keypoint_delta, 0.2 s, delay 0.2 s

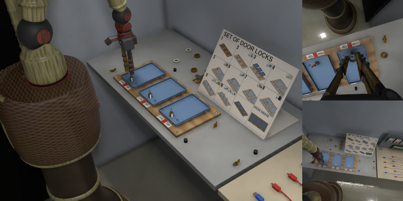R -205 1051 1638, 0 100 0, -32 0 95, 27. Base. Camera 1959, -6 61 79, 99 10 0

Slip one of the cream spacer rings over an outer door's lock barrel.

R497514497492499525508499475 B500500500
